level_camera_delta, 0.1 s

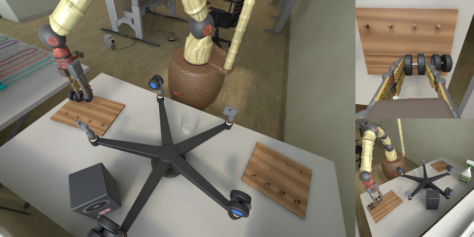R -453 578 615, 0 100 0, -97 0 25, 49. Base. Camera 679, 4 78 63, 100 -6 0

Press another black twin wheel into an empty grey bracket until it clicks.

R515467468500481500491 B500500500
